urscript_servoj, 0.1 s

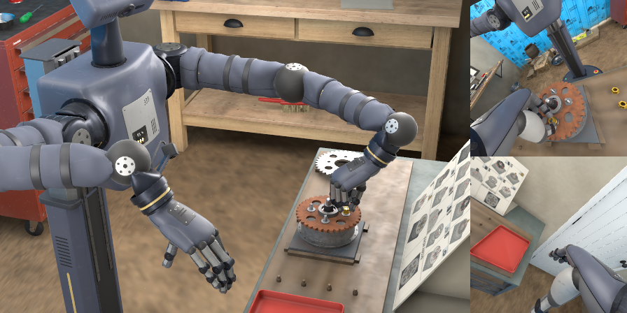R joints 5 108 4 118 -90 57 -147, 468 -397 1105, 0 0 -100, 100 0 0, 96, tips 15 -12 123, 21 106 124, 4 106 125, -13 107 122, -28 104 102. L joints 88 7 -94 34 124 -106 -119, 586 84 970, 0 1 -100, 86 50 0, 2, tips 15 -34 124, 16 -58 125, 6 -44 73, -10 -40 65, -21 -39 58. Torso joints 693. Base. Camera 939 -1208 1826, -38 79 -48, 91 42 -4
servoj([0.0921, 1.8778, 0.0651, 2.0609, -1.5635, 1.0033, -2.5572]) # right
rq_move(0) # right
set_thumb([0.015, -0.012, 0.123]) # right
set_index([0.021, 0.106, 0.124]) # right
set_middle([0.004, 0.106, 0.125]) # right
set_ring([-0.013, 0.107, 0.122]) # right
set_little([-0.028, 0.104, 0.102]) # right
servoj([1.5442, 0.1246, -1.6369, 0.5948, 2.1638, -1.8571, -2.0792]) # left
rq_move(251) # left
set_thumb([0.015, -0.034, 0.124]) # left
set_index([0.016, -0.058, 0.125]) # left
set_middle([0.006, -0.044, 0.073]) # left
set_ring([-0.010, -0.040, 0.065]) # left
set_little([-0.021, -0.039, 0.058]) # left
set_torso([0.693])
set_base([0.000, 0.000, 0.0000])

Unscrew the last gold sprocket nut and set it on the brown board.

servoj([0.0896, 1.8804, 0.0687, 2.0601, -1.5611, 1.0034, -2.5571]) # right
servoj([1.5474, 0.3234, -1.6290, 0.8946, 2.2300, -1.5554, -1.6548]) # left
rq_move(255) # left
set_thumb([0.017, -0.048, 0.120]) # left
set_index([0.018, -0.048, 0.121]) # left
set_middle([0.006, -0.044, 0.070]) # left
set_ring([-0.010, -0.040, 0.062]) # left
set_little([-0.021, -0.040, 0.056]) # left
set_base([0.000, 0.000, -0.0001])
